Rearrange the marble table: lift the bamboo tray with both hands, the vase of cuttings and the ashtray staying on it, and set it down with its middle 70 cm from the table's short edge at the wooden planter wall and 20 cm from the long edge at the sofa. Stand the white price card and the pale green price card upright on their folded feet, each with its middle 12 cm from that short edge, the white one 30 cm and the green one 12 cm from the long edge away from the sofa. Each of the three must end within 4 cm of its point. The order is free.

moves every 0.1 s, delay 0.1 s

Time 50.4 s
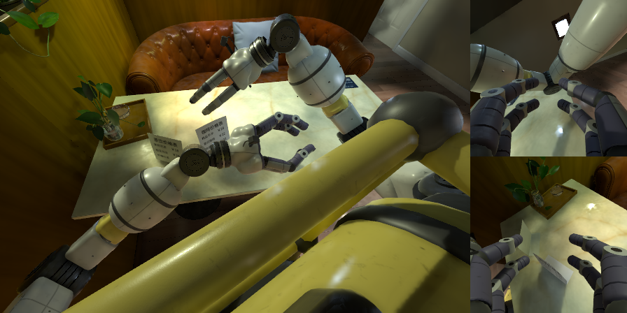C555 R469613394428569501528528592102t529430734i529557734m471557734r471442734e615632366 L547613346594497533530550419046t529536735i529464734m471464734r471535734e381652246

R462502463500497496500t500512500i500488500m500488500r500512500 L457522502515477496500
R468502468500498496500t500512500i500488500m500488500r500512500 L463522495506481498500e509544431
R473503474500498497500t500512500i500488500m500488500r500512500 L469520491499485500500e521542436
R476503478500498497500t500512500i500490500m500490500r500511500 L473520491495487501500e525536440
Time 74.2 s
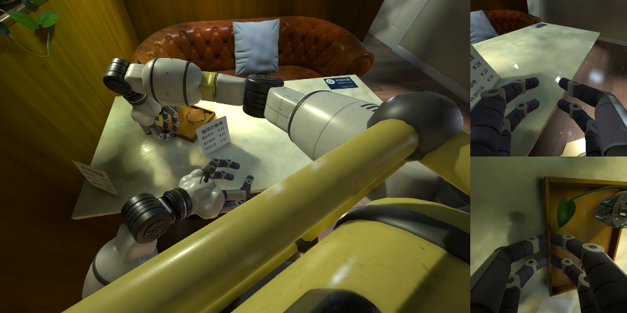C555 R413666408511597522545475586003t529486734i529514734m471516735r471487734e520592373 L503649329564550558567500426046t529536735i529464734m471464734r471536734e397680203

R489499509501519500500r500528486
R491499510502519500500
R492499509502517499500
R493499507502515499500
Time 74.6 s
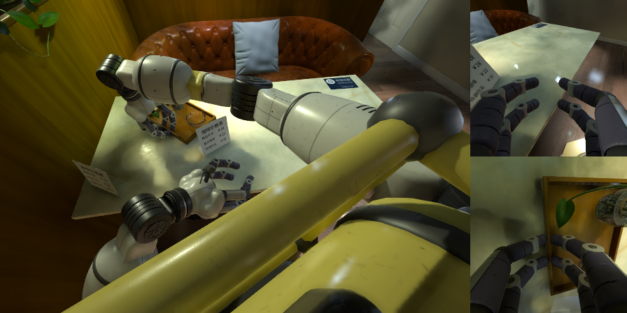C555 R409666411517597517565476572003t529486734i529514734m471516735r471488733e507588365 L503649329564550558567500426046t529536735i529464734m471464734r471536734e397680203

R495499506502512500500
R497499505502510500500
R499499503
hold
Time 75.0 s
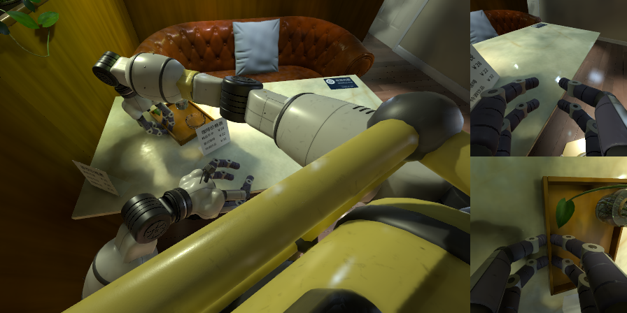C555 R407666414519597515574476563003t529485734i529514734m471517735r471488733e503586362 L503649328564550558567500426046t529536735i529464734m471464734r471536734e397680203

R500499500
hold
Rt501516493i500478490m500474488r500520491
Rt500506498i500492497m500491497r500507498
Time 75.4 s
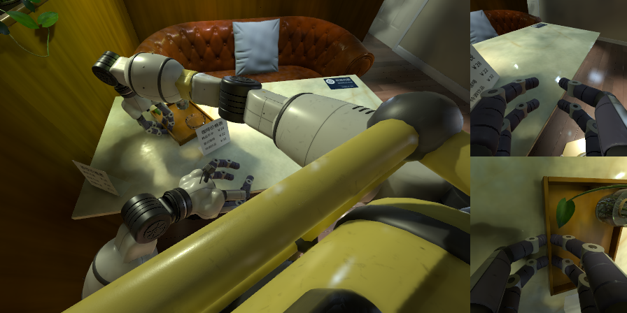C555 R407666414519597515575475562003t529486734i529514734m471517735r471488733e502586362 L503649329564550558567500426046t529536735i529464734m471464734r471536734e397680203

Rt500499500i500501500m500501500r500499500
Rt500497500i500503500m500503500r500497500
Rt500495499i500504499m500504499r500495499
Rt500493500i500507500m500506499r500491500
